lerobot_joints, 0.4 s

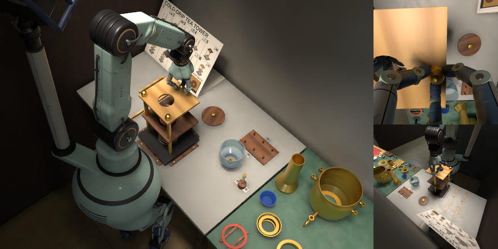R joints 15 0 129 3 44 40, 316 -83 1032, 0 0 -100, 56 -83 0, 20, tips 0 -17 146, 16 9 145, -16 8 145. Torso joints 290. Base. Camera -583 -529 2256, 51 24 -83, 43 -90 1
{"j1.pos": 14.7, "j2.pos": -0.4, "j3.pos": 129.5, "j4.pos": 2.8, "j5.pos": 44.1, "j6.pos": 39.5, "grip.pos": 14, "thumb_x.pos": 0.0, "thumb_y.pos": -17.2, "thumb_z.pos": 146.0, "index_x.pos": 16.2, "index_y.pos": 9.4, "index_z.pos": 145.3, "middle_x.pos": -15.6, "middle_y.pos": 8.3, "middle_z.pos": 145.1, "t1.pos": 289.9, "forward.pos": 0.0, "left.pos": 0.0, "turn_left.pos": 0.0}

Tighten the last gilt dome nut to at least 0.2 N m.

{"j1.pos": 14.7, "j2.pos": -0.2, "j3.pos": 129.3, "j4.pos": 2.7, "j5.pos": 44.2, "j6.pos": 90.7, "grip.pos": 4, "thumb_x.pos": 0.0, "thumb_y.pos": -3.8, "thumb_z.pos": 139.3, "index_x.pos": 0.6, "index_y.pos": 0.9, "index_z.pos": 136.6, "middle_x.pos": -0.6, "middle_y.pos": 0.1, "middle_z.pos": 136.6, "t1.pos": 290.0, "forward.pos": 0.1, "left.pos": 0.0, "turn_left.pos": 0.0}
